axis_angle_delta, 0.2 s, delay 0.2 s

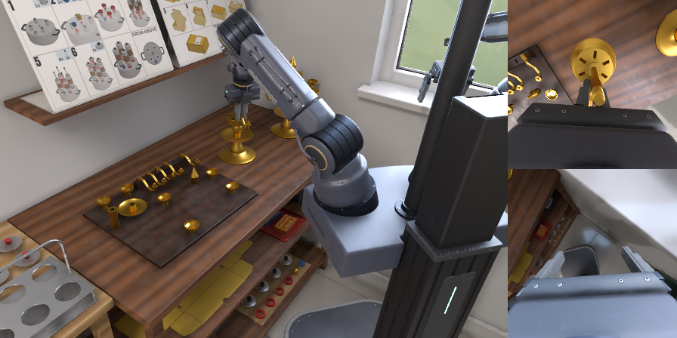R 307 -271 304, 25 -5 -97, -17 -99 0, 110. L 561 304 175, 13 2 -99, 15 -99 0, 11. Base. Camera -704 604 799, 81 -23 -54, -25 -97 3

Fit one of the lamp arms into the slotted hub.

right position: 0.0 0.0 0.0
left position: 0.0 0.0 0.0; rotation: 0.89 0.30 0.35 0.1; gripper: 2.6
base: 0.0 0.0 0.0
